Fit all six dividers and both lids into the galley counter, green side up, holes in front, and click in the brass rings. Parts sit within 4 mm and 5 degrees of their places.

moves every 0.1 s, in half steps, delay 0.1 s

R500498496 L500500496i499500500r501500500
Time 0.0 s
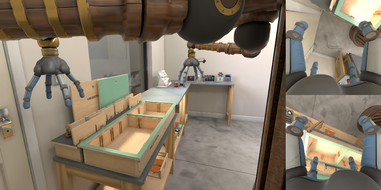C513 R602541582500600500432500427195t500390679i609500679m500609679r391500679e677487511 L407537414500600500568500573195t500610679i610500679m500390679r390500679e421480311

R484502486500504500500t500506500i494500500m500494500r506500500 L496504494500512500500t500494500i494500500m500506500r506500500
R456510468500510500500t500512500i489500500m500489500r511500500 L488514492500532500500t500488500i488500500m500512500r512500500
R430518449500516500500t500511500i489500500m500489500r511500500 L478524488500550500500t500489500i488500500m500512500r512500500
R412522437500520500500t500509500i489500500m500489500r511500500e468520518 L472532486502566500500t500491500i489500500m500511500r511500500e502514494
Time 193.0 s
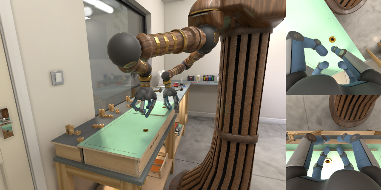C513 R563602582519598492410515459039t500470679i530500679m501529678r471499678e615513665 L503582481500600500596500471015t500501679i534500632m500466632r466500632e487490380

Rm498502501
R498504500
R500506500m497503502r497503502
R500506500m496504502r496504502
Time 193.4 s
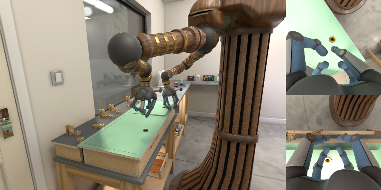C513 R562602582519598492410515459037t500470679i530500679m502527678r473498678e614513665 L503582481500600500596500471015t500501679i534500632m500466632r466500632e487490380

Rm496505502
R508504498m495506502r495505502
R514500496m495506503
R514486496m496506503r495504503
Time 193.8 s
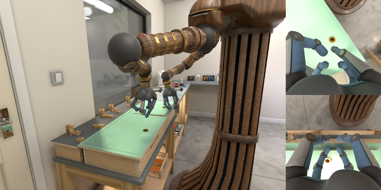C513 R563602582519598493410514460040t500470679i530500679m499529679r471501679e615513665 L503582481500600500596500471015t500501679i534500632m500466632r466500632e487490380

R506470498r496502502
R490464510502500506500m501500500r500499500
R474466524504500512500m502497499r502498499
R464470532506500516500m503497498r503497498
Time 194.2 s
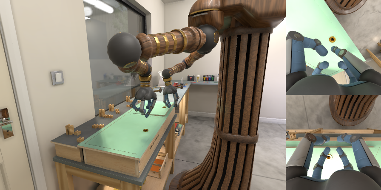C513 R561596584515599494409511460043t500470679i530500679m498532680r468502680e617509667 L503582481500600500596500471015t500501679i534500632m500466632r466500632e487490380

R458474536508500518500
R456476538508500518500m501499499
R460478534508500518500
R478488520
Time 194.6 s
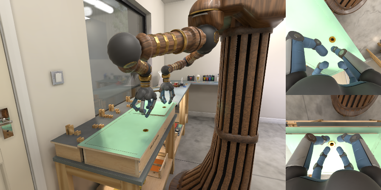C513 R551590592502600499408501460040t500470679i530500679m500530679r470500679e619504668 L503582481500600500596500471015t500501679i534500632m500466632r466500632e487490380

R494496506
hold
hold
hold
R512506470498500496500
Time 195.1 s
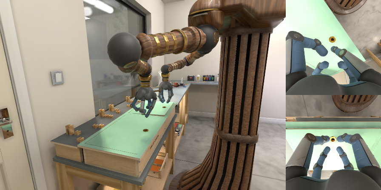C513 R550590593500600500408500460040t500470679i530500679m500530679r470500679e620504668 L503582481500600500596500471015t500501679i534500632m500466632r466500632e487490380

R522512444496502490500e454528492
R526516432494502486500e444534490
R526516432494500486500
R527516430494500486500
